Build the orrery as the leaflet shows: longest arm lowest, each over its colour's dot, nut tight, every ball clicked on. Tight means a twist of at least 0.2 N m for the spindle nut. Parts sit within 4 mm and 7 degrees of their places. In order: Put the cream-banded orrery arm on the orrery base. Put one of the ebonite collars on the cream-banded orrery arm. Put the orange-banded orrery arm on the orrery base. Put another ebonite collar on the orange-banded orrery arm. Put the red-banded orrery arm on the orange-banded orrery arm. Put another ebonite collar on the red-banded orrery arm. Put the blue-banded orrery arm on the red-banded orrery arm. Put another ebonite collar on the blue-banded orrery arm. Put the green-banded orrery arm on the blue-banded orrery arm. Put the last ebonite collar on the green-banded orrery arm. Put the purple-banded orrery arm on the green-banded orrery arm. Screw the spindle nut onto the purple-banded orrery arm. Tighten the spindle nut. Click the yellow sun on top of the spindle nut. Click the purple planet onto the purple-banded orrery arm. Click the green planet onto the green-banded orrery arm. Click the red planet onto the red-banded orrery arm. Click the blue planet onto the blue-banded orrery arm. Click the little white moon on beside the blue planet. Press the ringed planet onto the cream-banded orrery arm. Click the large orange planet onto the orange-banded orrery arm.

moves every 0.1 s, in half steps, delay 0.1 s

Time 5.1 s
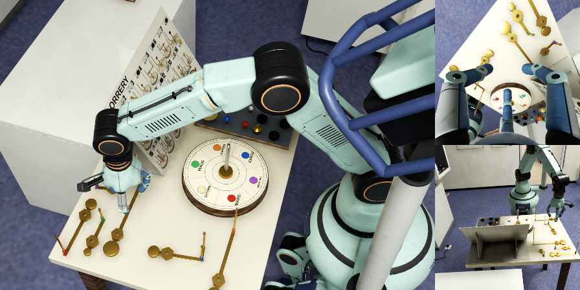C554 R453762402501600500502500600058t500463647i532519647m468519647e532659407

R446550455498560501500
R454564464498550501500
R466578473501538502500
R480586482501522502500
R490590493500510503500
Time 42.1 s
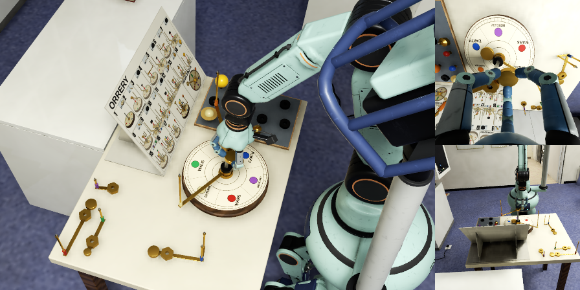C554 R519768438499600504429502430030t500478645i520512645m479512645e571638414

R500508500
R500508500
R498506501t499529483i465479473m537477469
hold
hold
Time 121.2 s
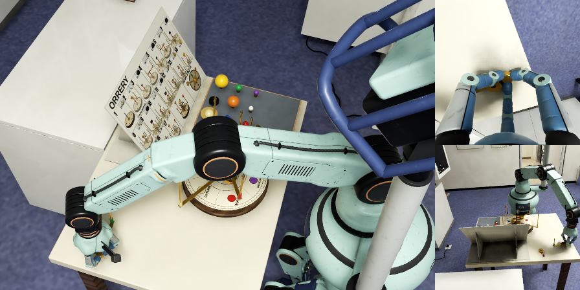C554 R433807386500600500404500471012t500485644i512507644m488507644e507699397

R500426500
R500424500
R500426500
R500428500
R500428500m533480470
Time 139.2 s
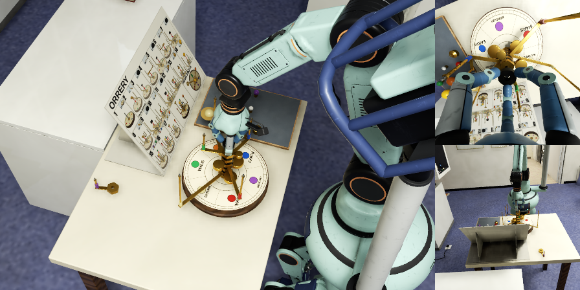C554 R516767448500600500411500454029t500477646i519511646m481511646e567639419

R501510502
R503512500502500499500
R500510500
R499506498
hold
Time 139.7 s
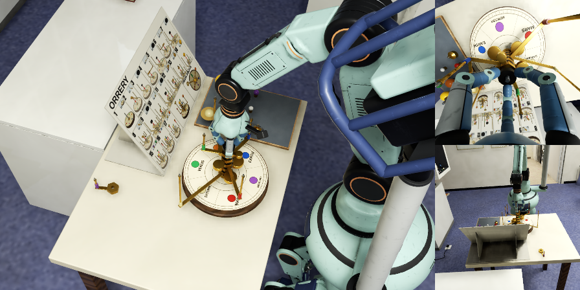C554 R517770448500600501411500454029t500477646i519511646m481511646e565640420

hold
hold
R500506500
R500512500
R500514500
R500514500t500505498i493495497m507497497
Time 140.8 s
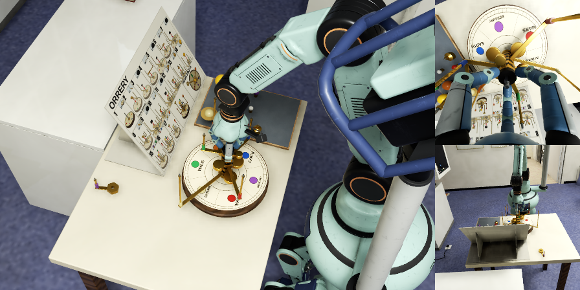C554 R517773448500600501411500454033t500475646i521512646m479512646e563641421

Ri502501500m498502500
R500496500t500499501m498502501
R500480500i502501501m498502501
R498458501t500499501
R497436500500502500500t500499500
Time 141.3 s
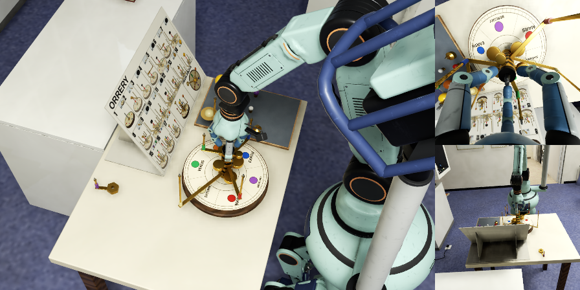C554 R516770448500600501411500454039t500472647i524514646m476514647e564641420

R493422497500508500500m499500500
R476426497499524498500
R457440494497540500500
R443468492497552500500
R435494492500558500500
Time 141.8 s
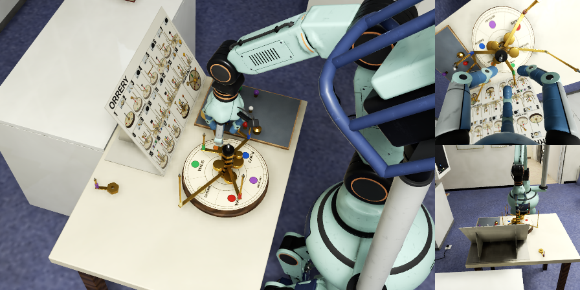C554 R510752447500600500403500474041t500472647i525514647m476514647e573637415

R435512492500560500500
R435520492500560500500
R435524492500562500500
R435526492500562500500
R435526492500560503500
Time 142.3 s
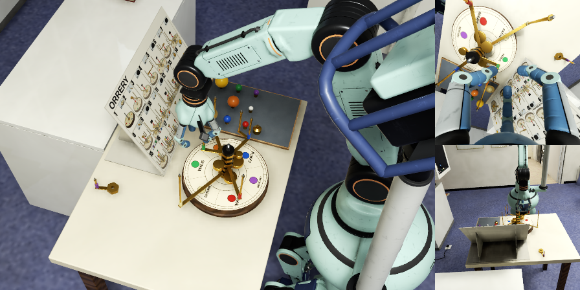C554 R492756445501600500405501530041t500472647i525514647m475514647e560642419

R435526492500560503500
R437524491501560502500
R434526490501562502500
R435526492501562502500
R435526492498562501500
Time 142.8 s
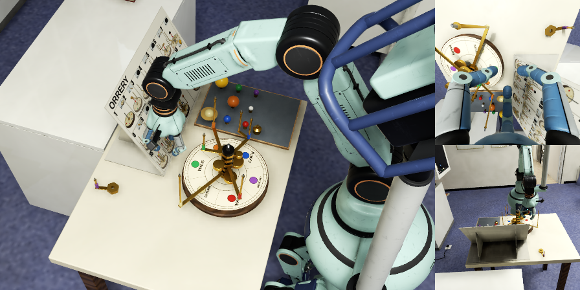C554 R475764442501600501436500577041t500472647i525514647m475514647e545651421

R435524492498560501500
R435524492501560502500
R437526491501562502500
R435526492501562502500
R435526492501560502500
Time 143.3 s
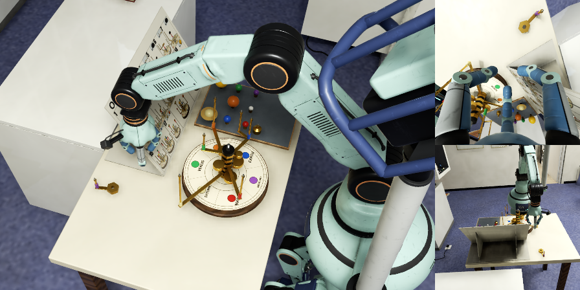C554 R457770440501600500489500599041t500472647i525514647m475514647e531662422

R434530490500560503500
R434540490498562501500
R438552493500560500500
R447568494501550502500
R457580494501540502500
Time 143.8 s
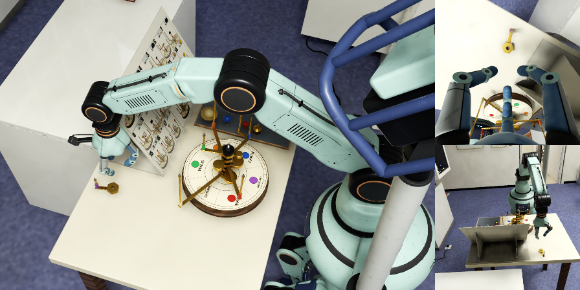C554 R440781438501600500543500590041t500472647i525514647m475514647e518679422

R473586497501526502500
R487588499500512503500
R497574500
R500554500
R500530500
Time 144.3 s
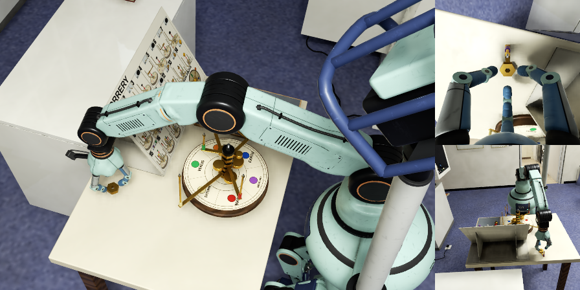C554 R435803437500600500557500582041t500472647i525514647m475514647e510696423

hold
hold
hold
R503506500
R504514499
R503518500502500499500
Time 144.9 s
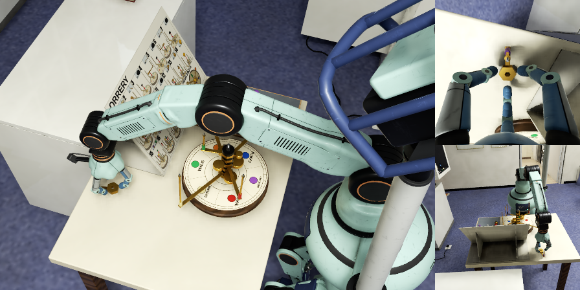C554 R435806437500600500557500582041t500472647i525514647m475514647e509698423

R500516500
R500516500
R500514500
R500510500
hold
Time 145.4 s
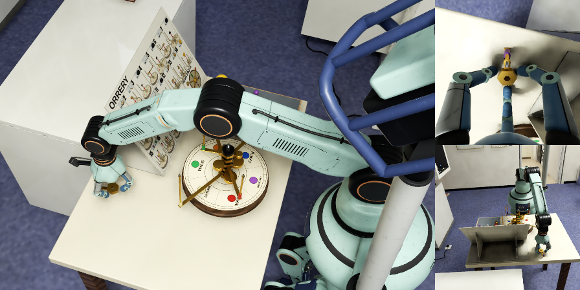C554 R436810437500600501557499582040t500472647i524514646m475514647e508701423

Rt500506500i495497500m505497500
Rt500512500i490494500m510494500
Rt500509500i492496500m508496500
Rt500505498i493496497m507496497
Rt500509495i487492493m513492493
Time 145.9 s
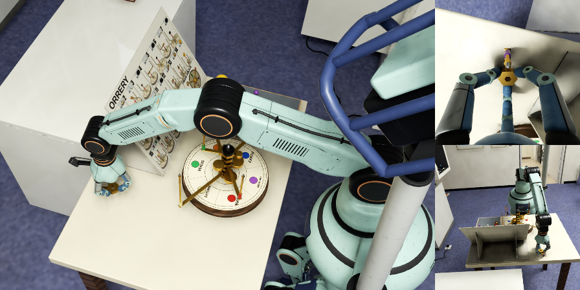C554 R435810437500600501557499582028t500479647i519511647m480511647e508701423

Rt500513492i482490489m518490489
Rt500513494i483491491m517491491
R503506500
Rm516491492
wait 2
R503488500
R504470499500498500500
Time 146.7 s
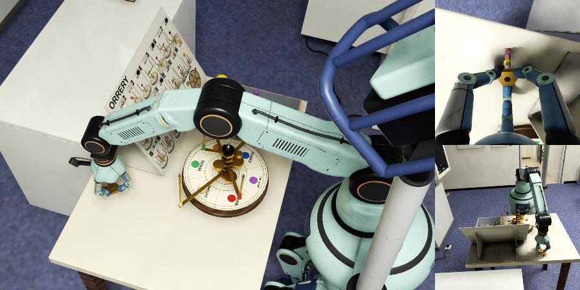C554 R435810437500600501557500582025t500479646i518510645m482510645e508701423

R506448501500494500500
R513434501500486500500
R527426503500472500500
R542428504500458500500
R552436507500448500500
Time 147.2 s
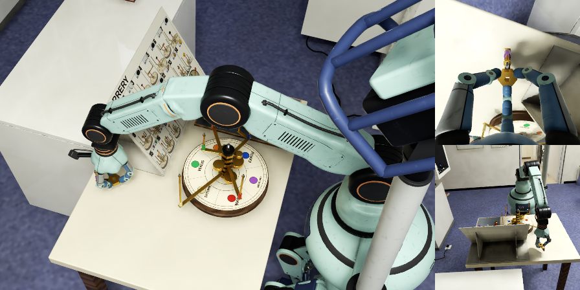C554 R439796437500600501547500588025t500479646i518510646m481510646e513689423

R557448508499442498500
R559456507500438497500
R560460509500438497500
R560460509499438498500
R559460507499438498500
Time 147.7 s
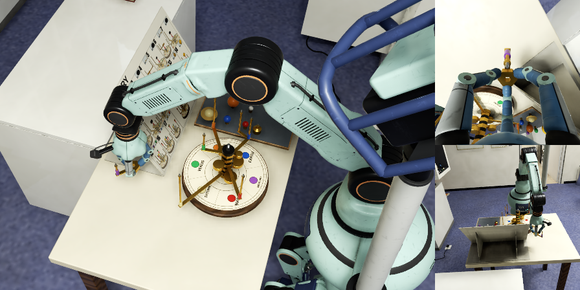C554 R454782439500600501495499600025t500479646i518510646m482510646e524670423

R559460507502438499500
R560462509502438499500
R560460509499438498500
R559460507499438498500i485491491
R559460507500438497500
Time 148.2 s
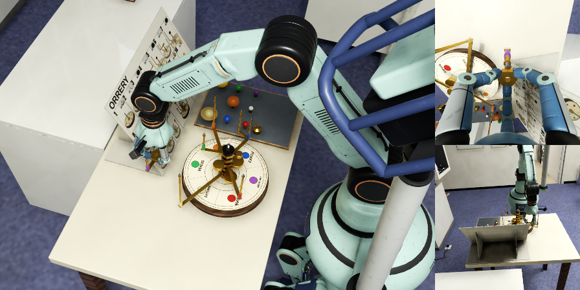C554 R470772442499600501441499580025t500479646i518510645m482510646e538656422

R559462507500440497500
R559462507499440498500
R560460509499438498500
R560460509500438500500
R559460507502438499500
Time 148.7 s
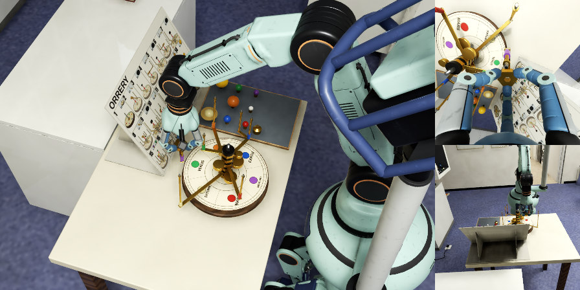C554 R486761444500600500406500535025t500479646i518510645m482510646e553646420

R559460507500438497500
R556462506499438498500
R557464508499438498500
R559466507500438497500
R559478507502438499500
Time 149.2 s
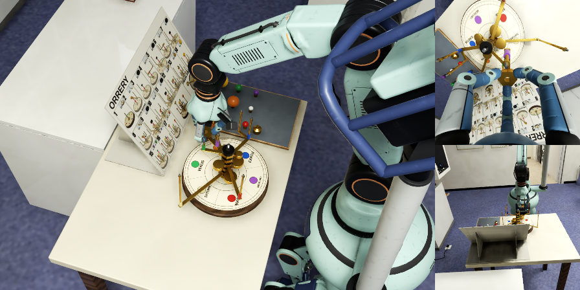C554 R502750446500600500403500477025t500479646i518510645m482510646e569639416

R557496508502440499500
R547532508499452498500
R533562506499464498500
R518566502502480499500
R507554500
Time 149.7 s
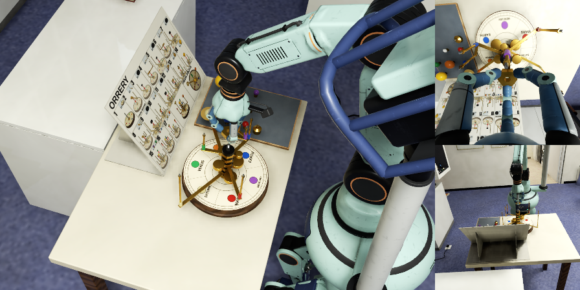C554 R516755448500600500425500434025t500479646i518510645m482510646e575637414

R502528499
R500508500500500500500
hold
hold
hold
R498502501
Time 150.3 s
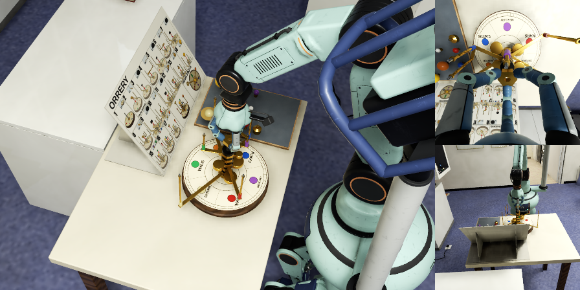C554 R517762448500600501427501432025t500479646i518510645m482510646e571638416

R498506501500498500500
R500508503i485491492m516490491
R500510503500498503500
R500510500
R502510499500500500500
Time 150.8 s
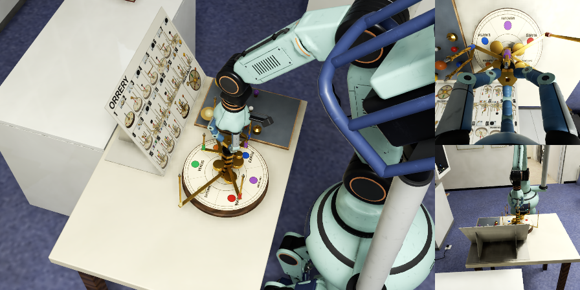C554 R517764448499600500428500431025t500479646i518510645m482510645e570638417

R500510500
R500510500
R500510500
R500510500
R500510500
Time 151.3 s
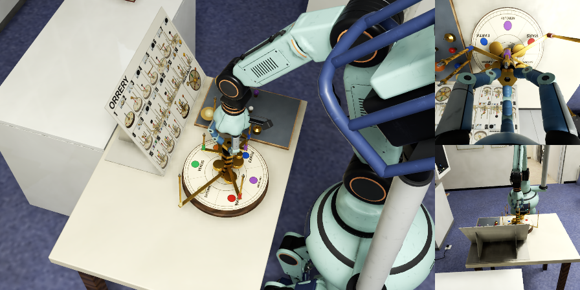C554 R517767448499600500428500431025t500479646i518510645m482510645e568639418

R500510500
R500510500
R500510500
R500506500
hold
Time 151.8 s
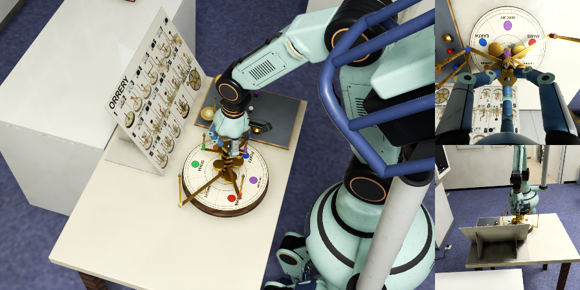C554 R517770448499600500428500431025t500479646i518510645m482510645e566640420

R500500500
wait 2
R500500500500496500500
R500500500500492500500
R500502500500488500500
R500502500500484500500
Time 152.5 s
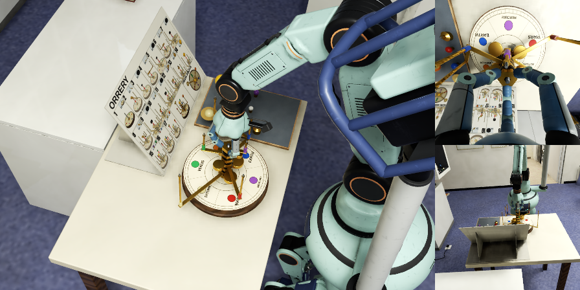C554 R517770448499600500431500428025t500479646i518510645m482510645e565640420

R500502500500486500500
R500500500500490500500
R500502500500494500500
hold
R500502500
